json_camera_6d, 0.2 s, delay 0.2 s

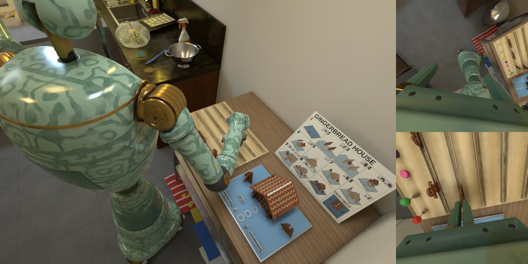R 168 89 1039, -4 63 77, 88 -34 32, 6. L -445 -392 850, -3 64 77, 96 24 -16, 110. Base. Camera 942, 3 -64 -77
{"right": {"position": [0.168, 0.089, 1.039], "rotation": [-0.469, -0.695, 0.546, 0.883, -0.343, 0.321], "gripper": 0.006}, "left": {"position": [-0.445, -0.392, 0.850], "rotation": [0.288, -0.733, 0.616, 0.957, 0.243, -0.158], "gripper": 0.110}, "base": [0.000, 0.000, 0.000]}

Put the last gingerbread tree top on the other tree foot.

{"right": {"position": [0.169, 0.072, 1.019], "rotation": [-0.469, -0.695, 0.545, 0.882, -0.344, 0.322], "gripper": 0.007}, "left": {"position": [-0.446, -0.392, 0.850], "rotation": [0.288, -0.733, 0.616, 0.957, 0.243, -0.158], "gripper": 0.110}, "base": [0.000, 0.000, 0.000]}
